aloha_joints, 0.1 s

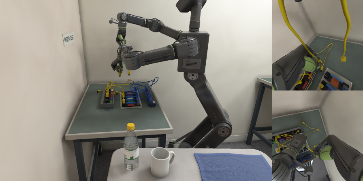R joints 110 14 -93 59 104 -101 77, 538 -59 369, -48 31 -82, 70 -43 -58, 0, tips 15 40 125, 24 49 125, 6 52 125, -10 43 56, -22 42 51. L joints 77 24 -79 90 57 -62 59, 559 -14 184, -8 -24 -97, -96 26 2, 0, tips 15 -36 124, 16 -58 125, 6 -44 68, -10 -40 60, -21 -40 54. Torso joints 457. Base. Camera 13 1293 553, 28 -89 -35, -95 -30 -1
[1.338, 0.417, -1.384, 1.575, 0.989, -1.086, 1.025, 0.00, 0.015, -0.036, 0.124, 0.016, -0.058, 0.125, 0.006, -0.044, 0.068, -0.010, -0.040, 0.060, -0.021, -0.040, 0.054, 1.927, 0.249, -1.619, 1.022, 1.818, -1.763, 1.346, 0.00, 0.015, 0.040, 0.125, 0.024, 0.049, 0.125, 0.006, 0.052, 0.125, -0.010, 0.043, 0.056, -0.022, 0.042, 0.051, 0.457, 0.000, 0.000, 0.000]

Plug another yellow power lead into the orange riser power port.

[1.337, 0.418, -1.384, 1.574, 0.992, -1.083, 1.018, 0.00, 0.016, -0.046, 0.121, 0.018, -0.048, 0.122, 0.006, -0.043, 0.065, -0.010, -0.041, 0.057, -0.021, -0.041, 0.052, 1.927, 0.251, -1.619, 1.024, 1.818, -1.762, 1.347, 0.00, 0.016, 0.055, 0.120, 0.022, 0.044, 0.123, 0.006, 0.047, 0.123, -0.010, 0.043, 0.056, -0.021, 0.042, 0.051, 0.457, 0.000, 0.000, 0.000]
